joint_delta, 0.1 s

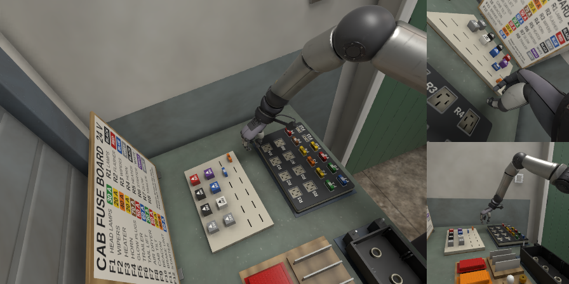R joints 131 44 -42 88 -98 39 54, 388 -523 78, 0 0 -100, 100 0 0, 9, tips 12 24 104, 12 55 106, 6 37 62, -8 34 55. Torso joints 826. Base. Camera 563 -60 737, -7 -64 -77, -93 33 -19

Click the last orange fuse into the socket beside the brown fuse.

R366485571324455530655500t500500500i500499500m500500500r500500500 B500500500
